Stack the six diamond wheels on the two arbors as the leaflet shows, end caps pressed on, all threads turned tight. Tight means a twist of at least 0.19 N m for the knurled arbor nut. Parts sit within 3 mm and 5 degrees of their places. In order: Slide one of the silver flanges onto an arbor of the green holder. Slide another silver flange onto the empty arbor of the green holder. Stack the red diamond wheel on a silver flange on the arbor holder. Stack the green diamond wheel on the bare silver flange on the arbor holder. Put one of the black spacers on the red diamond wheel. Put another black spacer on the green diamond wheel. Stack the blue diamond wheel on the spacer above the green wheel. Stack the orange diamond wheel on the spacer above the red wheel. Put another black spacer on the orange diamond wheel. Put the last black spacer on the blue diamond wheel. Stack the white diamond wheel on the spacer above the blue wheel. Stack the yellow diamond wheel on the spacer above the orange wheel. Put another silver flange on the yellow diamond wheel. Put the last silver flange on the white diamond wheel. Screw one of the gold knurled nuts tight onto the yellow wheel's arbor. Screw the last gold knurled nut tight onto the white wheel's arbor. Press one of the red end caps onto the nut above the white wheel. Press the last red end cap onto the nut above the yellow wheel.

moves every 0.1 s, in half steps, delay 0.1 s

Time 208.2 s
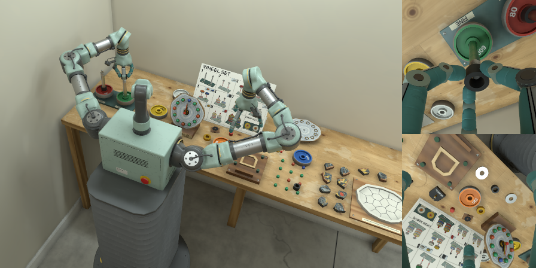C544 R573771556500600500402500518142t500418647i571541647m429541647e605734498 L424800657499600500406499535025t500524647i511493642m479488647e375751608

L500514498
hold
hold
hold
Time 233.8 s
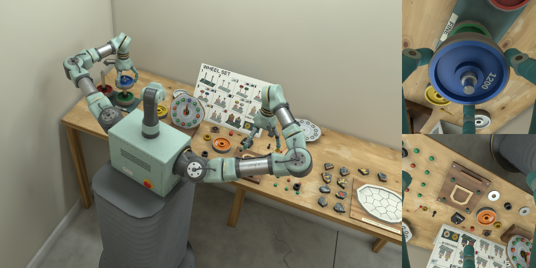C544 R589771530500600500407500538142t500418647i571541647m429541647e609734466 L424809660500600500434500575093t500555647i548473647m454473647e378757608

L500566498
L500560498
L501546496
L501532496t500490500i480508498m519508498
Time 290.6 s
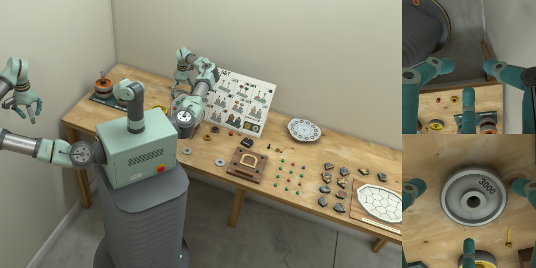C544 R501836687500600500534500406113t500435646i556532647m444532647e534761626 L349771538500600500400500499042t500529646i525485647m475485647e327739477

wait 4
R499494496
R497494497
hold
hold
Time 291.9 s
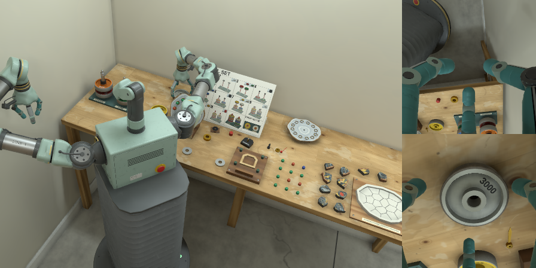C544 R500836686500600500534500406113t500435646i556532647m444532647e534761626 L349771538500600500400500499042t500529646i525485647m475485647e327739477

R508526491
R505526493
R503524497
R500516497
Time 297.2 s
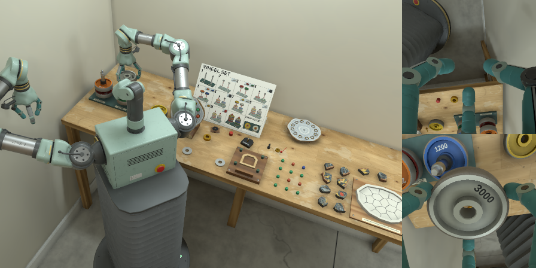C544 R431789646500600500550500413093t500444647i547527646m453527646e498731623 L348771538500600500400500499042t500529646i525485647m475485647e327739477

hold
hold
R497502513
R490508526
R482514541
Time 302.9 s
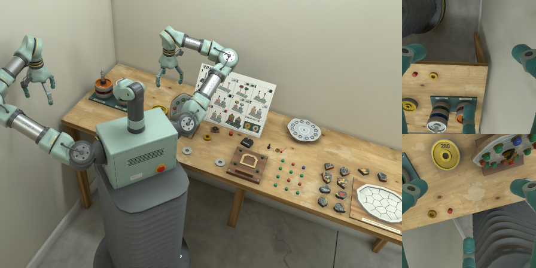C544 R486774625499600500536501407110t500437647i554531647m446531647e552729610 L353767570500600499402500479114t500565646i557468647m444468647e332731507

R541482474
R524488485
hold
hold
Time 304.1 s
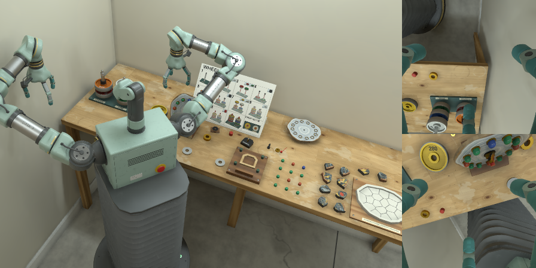C544 R493771621500600500535500406110t500437647i554531647m446531647e559731605 L353767570500600499402500479114t500565646i557468647m444468647e332731507

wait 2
B500500498
B499501493
B498502485
B496502476
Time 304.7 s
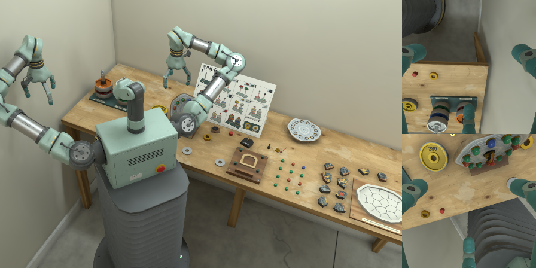C544 R494771621500600500534500406110t500437647i554531647m446531647e560731604 L353767570500600499402500480114t500565646i557468647m444468647e332731507

L502496496 B495503468
B494504461
B494505454
B493505448
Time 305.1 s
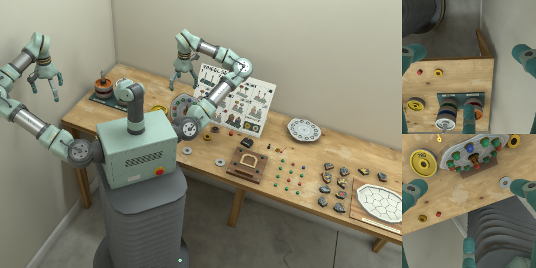C544 R504771615499600500526500403110t500437647i554531647m446531647e568731593 L359766578500600499401500489114t500565646i557468647m444468647e333731517

B492506441
B491507435
B490508430
B489508426
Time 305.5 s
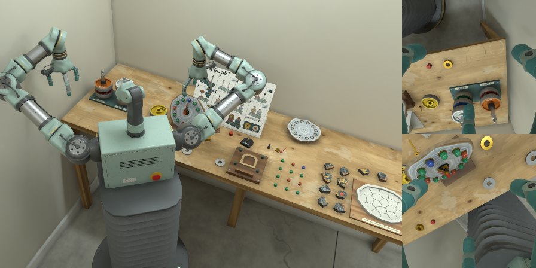C544 R522771603499600500509500400110t500437647i554531647m446531647e582731570 L373767591500600499400500506114t500565646i557468647m444468647e337731535

B489508423
L499498497 B489508420
B488509417
B488509415
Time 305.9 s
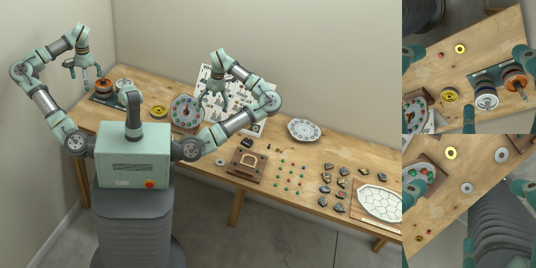C544 R542771582499600500486500401110t500437647i554531647m446531647e593731536 L394766603500600499404500529114t500565646i557468647m444468647e346731558

B488509415
B489509416
B488509417
B489509419
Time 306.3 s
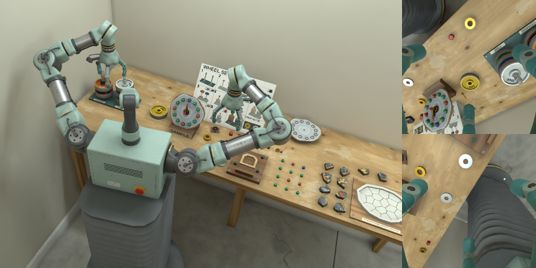C544 R558771554499600500462500408110t500437647i554531647m446531647e596731497 L421766612500600499414500552114t500565646i557468647m444468647e363731580

B489508421
B489508424
B490507429
B491507434
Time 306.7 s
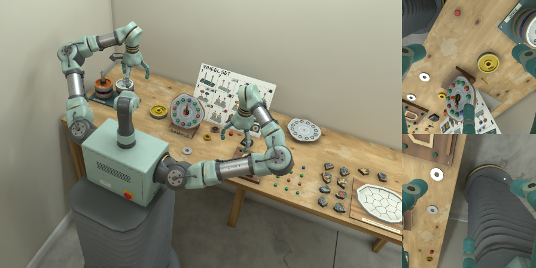C544 R567771525499600500441500419110t500437647i554531647m446531647e590731460 L447767613499600499429500570114t500565646i557468647m444468647e383731596

B491506439
B492506445
B493505452
B494504458
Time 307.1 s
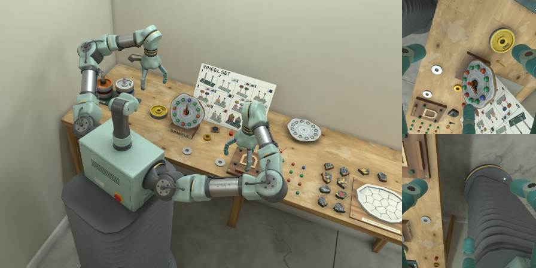C544 R568771501499600500427500431110t500437647i554531647m446531647e579731434 L467766610499600500443500582114t500565646i557468647m444468647e401731605

B495503466
B496503474
B498502482
B499501489
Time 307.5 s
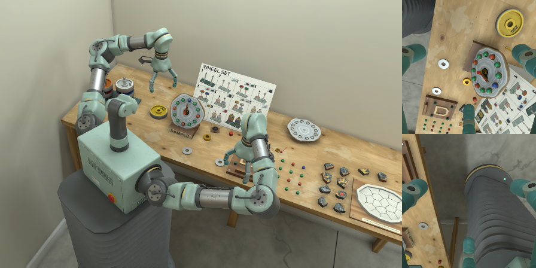C544 R567771487499600500420500440110t500437647i554531647m446531647e571731419 L478766607499600500452500588114t500565646i557468647m444468647e412731608

hold
hold
hold
hold
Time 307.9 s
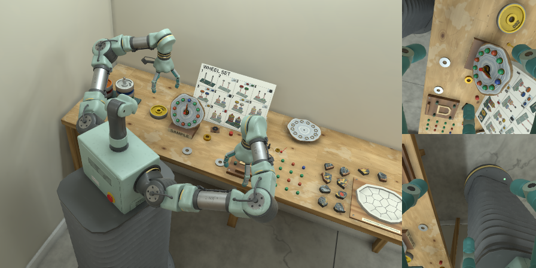C544 R567771485499600500419500441110t500437647i554531647m446531647e569731417 L480767606499600500454500589114t500565646i557468647m444468647e414731609

L495510513
L491522530
L488544556500498500500
L485558574
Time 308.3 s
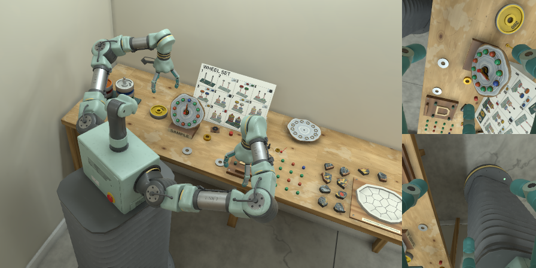C544 R567771485499600500419500441110t500437647i554531647m446531647e569731417 L479769609499600500454500589114t500565646i557468647m444468647e413732609

L481570591500496500500
L480580598
L479588597502496499500
L481594591
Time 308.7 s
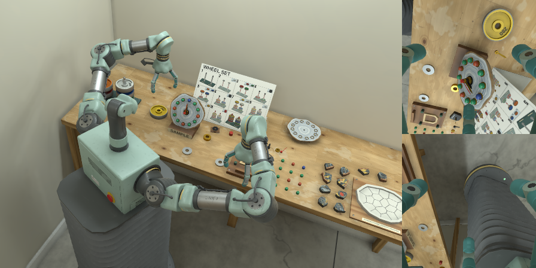C544 R567771485499600500419500441110t500437647i554531647m446531647e569731417 L477780624499600499452500588114t500565646i557468647m444468647e410738612

L484602582502498499500
L485610574502498499500
L487618560
L489624549502498499500
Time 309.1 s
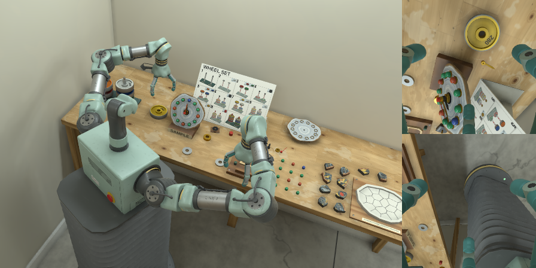C544 R567771485499600500419500441110t500437647i554531647m446531647e569731417 L475798637500600500451500587114t500565646i557468647m444468647e409748614

L490628533
L492628521
L496622511500498500500
L497612503
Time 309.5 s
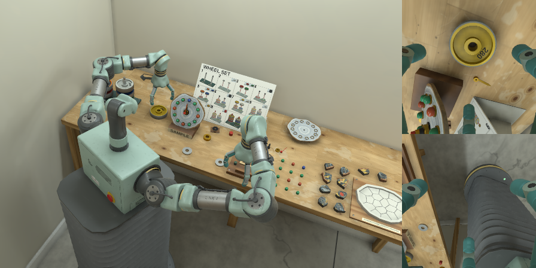C544 R567771485499600500419500441110t500437647i554531647m446531647e569731417 L473819643499600500451500587114t500565646i557468647m444468647e408760616

L499590498
L499566498
L499540498501500497500
L499522498
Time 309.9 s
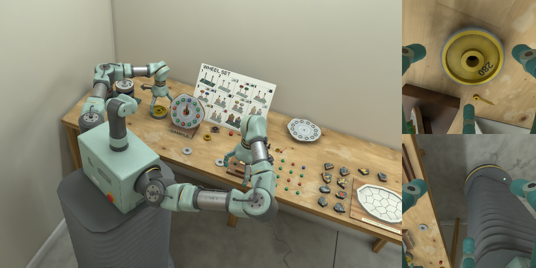C544 R567771485499600500419500441110t500437647i554531647m446531647e569731417 L473834644499600500450500587114t500565646i557468647m444468647e409769616

hold
L499502498
hold
hold
hold
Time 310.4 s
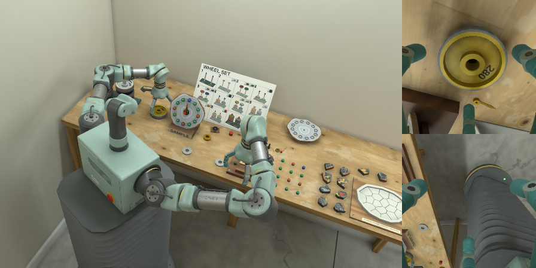C544 R567771485499600500419500441110t500437647i554531647m446531647e569731417 L473836644500600500450500587114t500565646i557468647m444468647e408770616

hold
hold
L498496496
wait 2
L499498498
hold
L499498498
hold
L497502499
L493510503501500502500
L492520506
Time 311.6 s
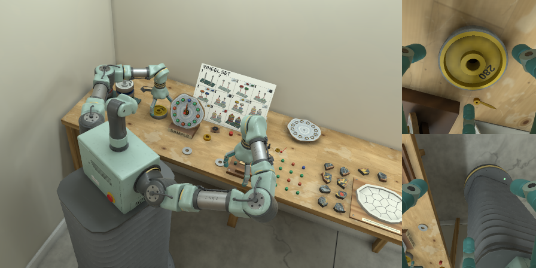C544 R567771485499600500419500441110t500437647i554531647m446531647e569731417 L473836643500600500450500587114t500565646i557468647m444468647e408771616

L493526505
L496526502
L497524499
L497518499
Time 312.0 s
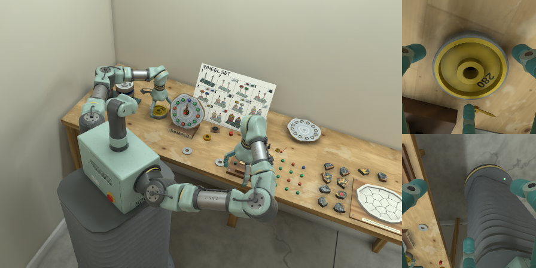C544 R567771485499600500419500441110t500437647i554531647m446531647e569731417 L473840644499600500450500587114t500565646i557468647m444468647e409772616

hold
hold
hold
Lt500490500i493504500m507504500
Lt500486500i490506500m510506500
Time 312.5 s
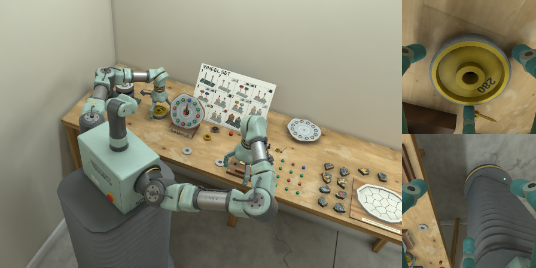C544 R567771485499600500419500441110t500437647i554531647m446531647e569731417 L472843644499600500450500587114t500565646i557468647m444468647e409774616

Li490506500m510506500
Lt500503500i490506500m510506500
Lt500504500i496502500m504503500
Lt500495500i488506499m513508499
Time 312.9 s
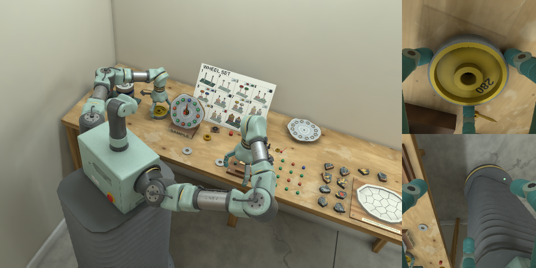C544 R567771485499600500419500441110t500437647i554531647m446531647e569731417 L472843644499600500450500587096t500556646i548473647m451472647e409774616

Lt500485500i478511497m522512497
Lt500483499i476512496m525513496
hold
Lt500485499
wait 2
L499482498
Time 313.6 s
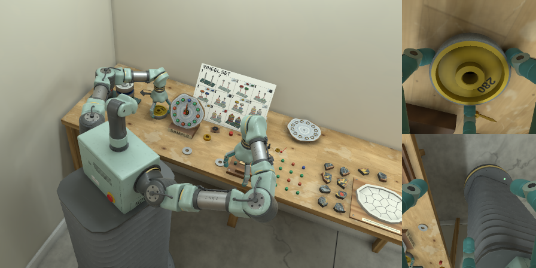C544 R567771485499600500419500441110t500437647i554531647m446531647e569731417 L473843644499600500450499587093t500556647i547475646m453474647e409774616

L499466498500498500500
L497442499500496500500
L495422498500492500500
L491396500500488500500
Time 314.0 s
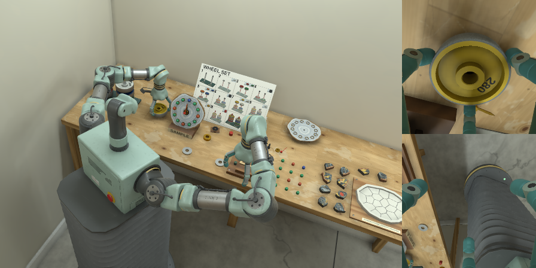C544 R567771485499600500419500441110t500437647i554531647m446531647e569731417 L472838645499600500449500586093t500556647i547475646m453474647e408772616

L486376502500482500500
L477364508500478500500
L465360511500472500500
L451364517500466500500
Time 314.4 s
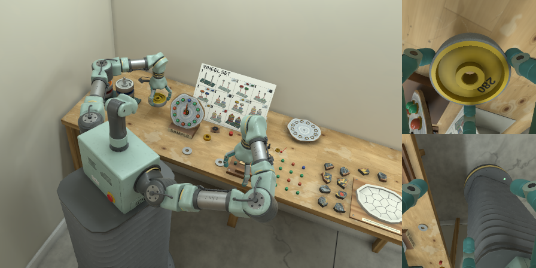C544 R567771485499600500419500441110t500437647i554531647m446531647e569731417 L470818646499600500441499580093t500556647i547475646m453474647e406763616

L436372524500460500500
L420390531500456500500
L407406537500452500500
L393426541500450500500
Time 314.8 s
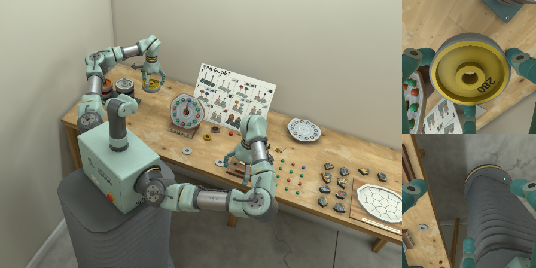C544 R567771485499600500419500441110t500437647i554531647m446531647e569731417 L460799650499600500424500565093t500556647i547475646m453474647e401753614

L386442544500450500500
L379458547500450500500
L375470549500450500500
L371482550500450500500
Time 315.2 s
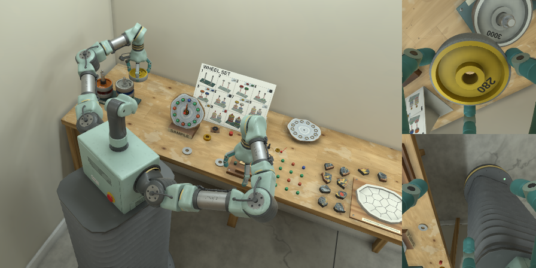C544 R567771485499600500419500441110t500437647i554531647m446531647e569731417 L441790658500600500409500541093t500556647i547475646m453474647e392748612

L370488551501452502500
L373494549501454502500
L382494544501458502500
L403496534500466500500i476510496m524512496
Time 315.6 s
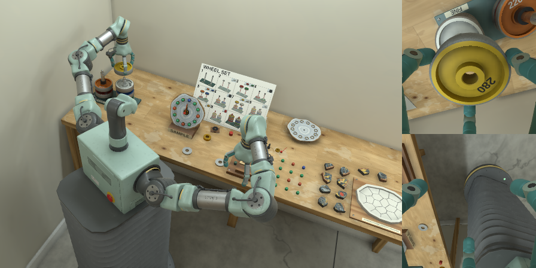C544 R567771485500600500419500441110t500437647i554531647m446531647e569731417 L418789667500600499401500512093t500556647i547475646m453474647e383748609

L428496525501474502500
L454494516501484502500
L475494507501490502500
hold
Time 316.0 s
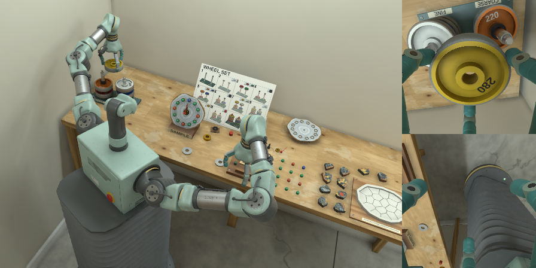C544 R566771485500600500419500441110t500437647i554531647m446531647e569731417 L409789671500600499400500501093t500556647i546474646m453474647e382748609

hold
hold
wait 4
L502494495
hold
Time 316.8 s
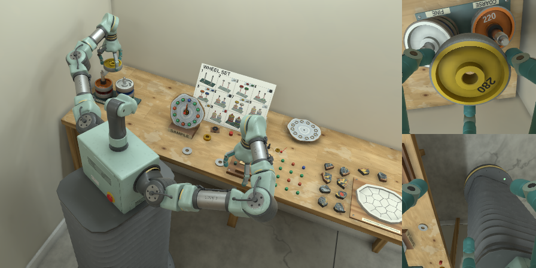C544 R567771485500600500419500441110t500437647i554531647m446531647e569731417 L408789671499600499400499499093t500556647i546474646m453474647e382748608

hold
hold
L483500497
L466504497
L449510498i477511497m525511497
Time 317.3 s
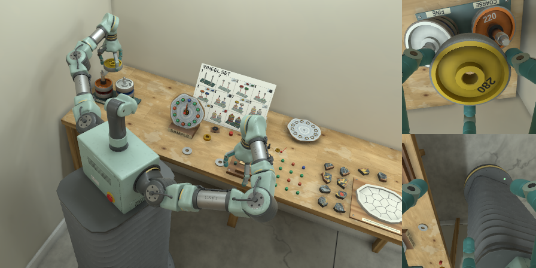C544 R567771485500600500419500441110t500437647i554531647m446531647e569731417 L408789671499600499400499500093t500556647i546474646m453474647e382748608

L440512498
L436514498
L438516499
L453520497
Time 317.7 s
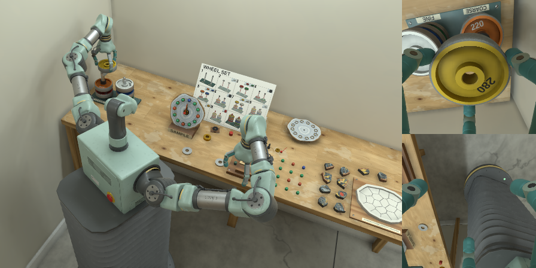C544 R566771485500600500419500441110t500437647i554531647m446531647e569731417 L399791672499600499400499500093t500556647i547474647m453474647e378750607

L471524498
L485528496
L494528496
L498524496
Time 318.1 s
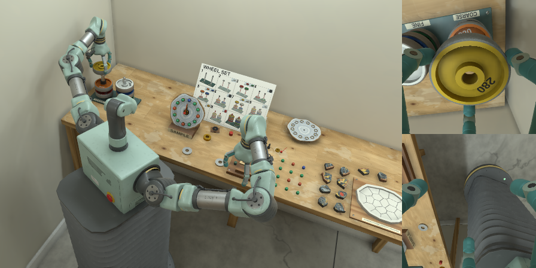C544 R567771485500600500419500441110t500437647i554531647m446531647e569731417 L392797672499600499400499500093t500556647i547474647m453473647e374754606

L500518496502500499500
L500510496
hold
hold
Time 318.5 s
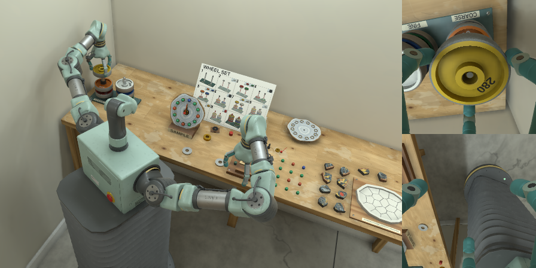C544 R567771485500600500419500441110t500437647i554531647m446531647e569731417 L392800672500600500400500499093t500556647i547474647m453473647e372755605

Li476510496m524512496
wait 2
L500512496
L500530496
L500548496
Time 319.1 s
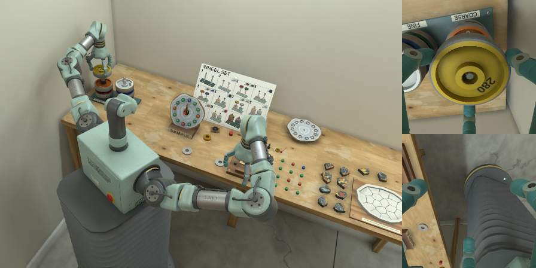C544 R567771485500600500419500441110t500437647i554531647m446531647e569731417 L392802672500600500400500499093t500556647i547474646m453474647e372756605

L501554497
L501546497
L500534496t500489500i482508498m519509498
L500516496t500496500i494503500m506503500
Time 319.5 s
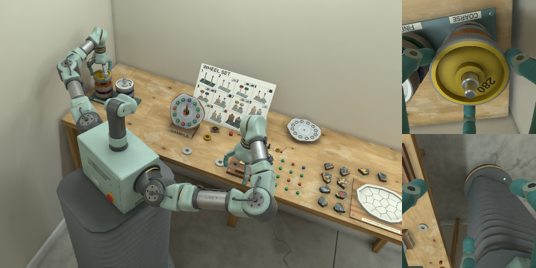C544 R566771485500600500419500441110t500437647i554531647m446531647e569731417 L392810672500600500400500499093t500556647i547474646m453474647e371759605

Lt500501500i501500500m499500500
Lt500502500i502499500m498499500
Lt500503500i502498500m498499500
Lt500504500i503498500m497498500
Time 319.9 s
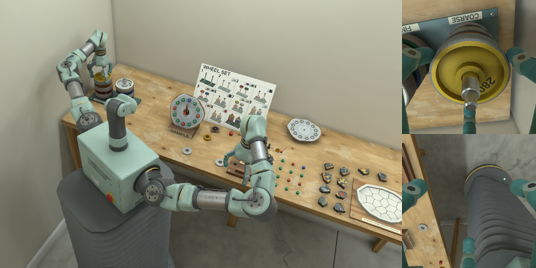C544 R567771485500600500419500441110t500437647i554531647m446531647e569731417 L392812672500600500400500499098t500559647i549473647m450472647e370760605

Lt500506500i506496500m495496500
Lt500504500i505496500
Lt500501500
hold
hold
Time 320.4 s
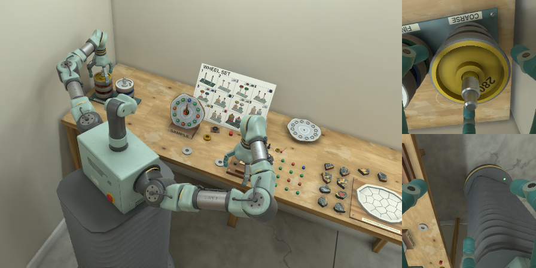C544 R567771485500600500419500441110t500437647i554531647m446531647e569731417 L392812672500600500400500499109t500563647i554469647m446469647e370760605

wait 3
L499480498
L499460498
L501436497
L500420496
L500422496
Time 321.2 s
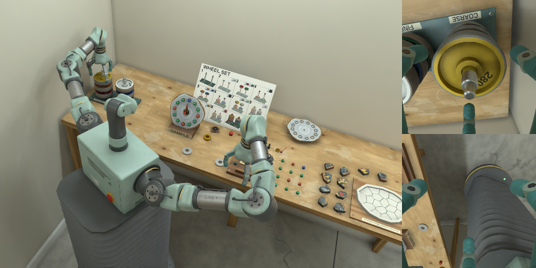C544 R567771485500600500419500441110t500437647i554531647m446531647e569731417 L392808672500600500400500499109t500563647i554469647m446469647e371759605

L500434496
L500456496
L501476497
hold
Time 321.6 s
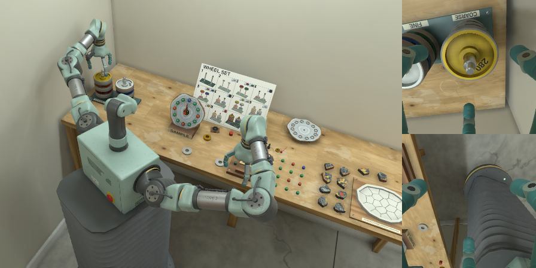C544 R567771485500600500419500441110t500437647i554531647m446531647e569731417 L392797672500600500400500499109t500563647i554469647m446469647e373754606

hold
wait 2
Lt500503500i503498500m497498500
Lt500509501i508495501m492495501
Lt500515501i513492501m487492501
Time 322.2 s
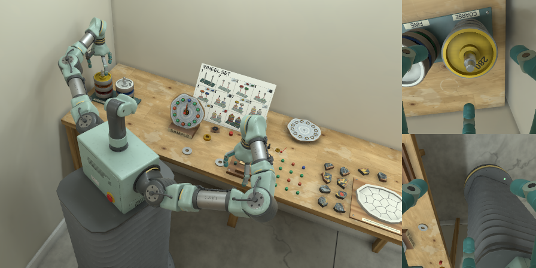C544 R567771485500600500419500441110t500437647i554531647m446531647e569731417 L392796672500600500400500499110t500563647i555468647m445468647e374753606

Lt500513500i514492499m487492499
Li509495499m491495499
Lt500506499
hold
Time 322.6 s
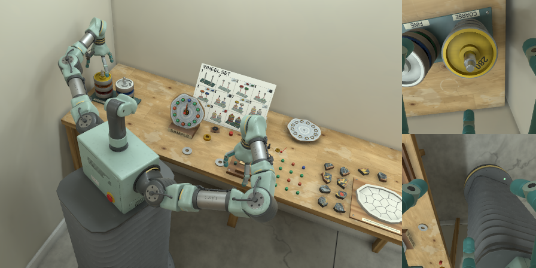C544 R567771485500600500419500441110t500437647i554531647m446531647e569731417 L392796672500600500400500499142t500578647i570460647m431460647e374754606

Lt500502500
L500494496t500494500i496502500m504502500
L507482490500508500500t500487500i489506500m511506500
L518470481500516500500i490506500
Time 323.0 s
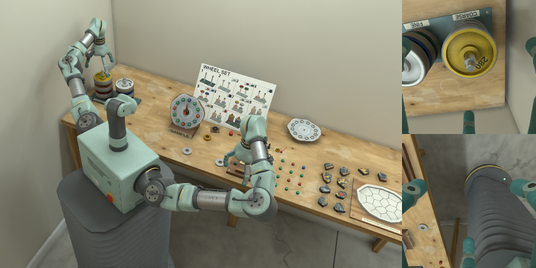C544 R567771485500600500419500441110t500437647i554531647m446531647e569731417 L393796672500600500400500500142t500579647i569460647m431460647e374754606

L540464467500530500500t500491500i490506500m509505500
L561466451500542500500t500494500i490506500m509505500
L581474436500554500500t500495500i490506500m509506500
L592482426500560500500t500495500i490506500m509506500
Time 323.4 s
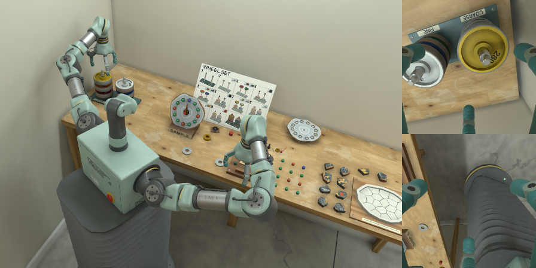C544 R567771485500600500419500441110t500437647i554531647m446531647e569731417 L399792667500600500401500517114t500566647i555468647m444467647e372752605

L599488421500564500500t500494500i490506500m509506500
L600494421500564500500t500493500i490506500m510505500
L602496420499566498500t500492500i490506500m510505500
L602496420497566499500t500492500i496502500m509505499e521488508
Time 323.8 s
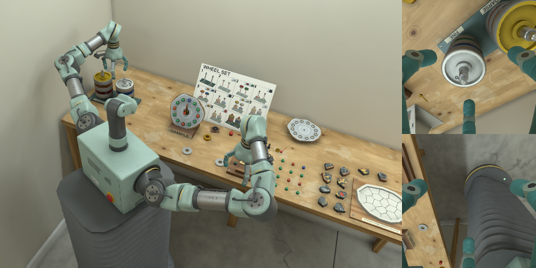C544 R567771485500600500419500441110t500437647i554531647m446531647e569731417 L415790655499600501413499550092t500559647i544475647m455474647e371752604

L602496420497566499500t500491500i496502500m504502500
L602496418500564500500t500491500i497502499m504502499
L602496418499564498500t500491499
L600498421499564498500t500500499i495503499m506503498
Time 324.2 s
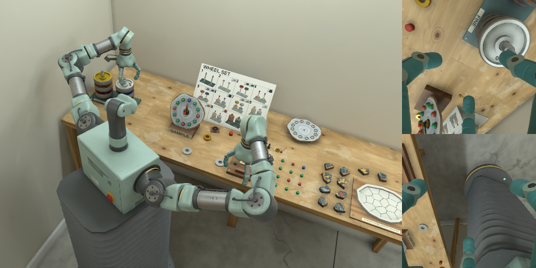C544 R567771485500600500419500441110t500437647i554531647m446531647e569731417 L432790642499600500438499578076t500548647i538478646m461477646e374750606

L600498421497564499500t500496499i491505498m509505498
L600498421500566500500t500499500i499501500m501501500
L602498420500566500500t500494500i497502499m503502500
L602498420499566498500t500498500i505497501m495498501
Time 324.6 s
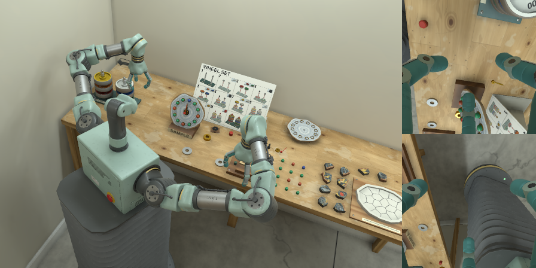C544 R567771485500600500419500441110t500437647i554531647m446531647e569731417 L449790630499600501470499595065t500545646i533481645m467481645e383748609

L600498421499564498500t500499499i504498500
L600498421499564498500
L599504421500564500500
L597510422498564501500
